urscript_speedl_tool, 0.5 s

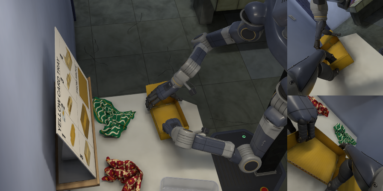R 116 1445 1079, 0 100 0, -95 0 -32, 96, tips 15 -34 108, 21 127 109, 4 127 111, -13 125 110, -28 118 91. L 152 1452 926, -3 99 15, 27 15 -95, 6, tips 16 -39 122, 24 -60 124, 7 -60 124, -10 -42 59, -22 -40 54. Base. Camera 1484, 1 79 62, 100 -1 0

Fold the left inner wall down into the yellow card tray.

speedl(in_tool([0.000, 0.000, 0.000, 0.00, 0.00, 0.00]), a=5) # right
rq_move(0) # right
set_thumb([0.000, 0.000, 0.000]) # right
set_index([0.000, 0.000, 0.000]) # right
set_middle([0.000, 0.000, 0.000]) # right
set_ring([0.000, 0.000, 0.000]) # right
set_little([0.000, 0.000, 0.000]) # right
speedl(in_tool([0.000, -0.001, -0.002, 0.00, 0.00, 0.00]), a=5) # left
rq_move(255) # left
set_thumb([0.001, -0.013, -0.006]) # left
set_index([-0.001, 0.008, -0.001]) # left
set_middle([-0.001, 0.010, -0.002]) # left
set_ring([0.000, -0.001, -0.002]) # left
set_little([-0.001, 0.000, -0.002]) # left
set_base([0.000, 0.000, 0.000])
